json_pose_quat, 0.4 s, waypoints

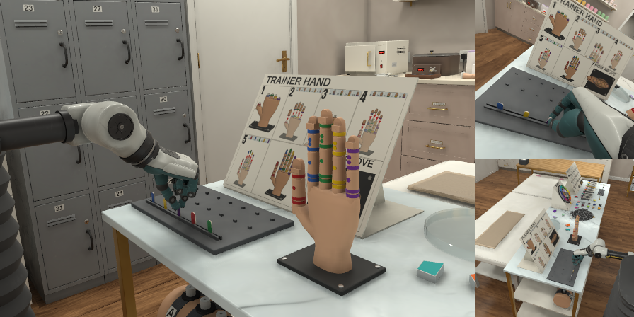R 396 -292 44, 13 19 -97, 98 -18 10, 0, tips 15 41 124, 17 53 125, 6 44 64, -9 40 58, -21 40 52. Base. Camera -3 -1021 331, 58 78 -24, 79 -61 -5
{"arm": {"position": [0.396, -0.292, 0.044], "rotation": [0.032, -0.760, -0.639, -0.113], "gripper": 0.000, "thumb": [0.015, 0.041, 0.124], "index": [0.017, 0.053, 0.125], "middle": [0.006, 0.044, 0.064], "ring": [-0.009, 0.040, 0.058], "little": [-0.021, 0.040, 0.052]}, "base": [0.000, 0.000, 0.000]}

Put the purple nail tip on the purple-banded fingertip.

{"arm": {"position": [0.396, -0.292, 0.075], "thumb": [0.017, 0.051, 0.121], "index": [0.018, 0.044, 0.122], "middle": [0.006, 0.045, 0.062], "ring": [-0.010, 0.041, 0.057], "little": [-0.021, 0.041, 0.051]}}
